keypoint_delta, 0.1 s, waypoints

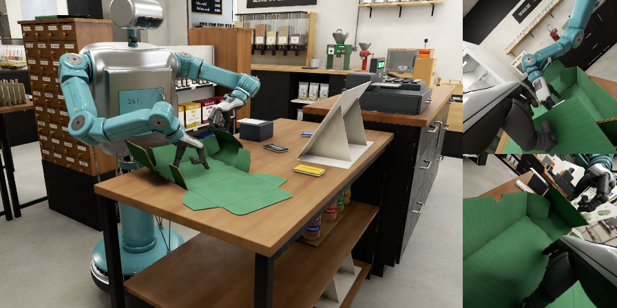R -130 413 1143, 1 100 -2, 83 1 56, 73, tips 16 -13 121, 15 107 123, 6 44 74. L -45 309 1238, -19 94 -27, 53 34 78, 24, tips 21 -21 105, 16 -75 107, 6 -44 74. Base. Camera 425, 0 30 95, 100 0 0

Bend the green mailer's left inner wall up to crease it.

R500520500502500507495499502t504505501i502507497m500500500 L471512476487497492477487492t496503501i500500500m500500500 B500500500
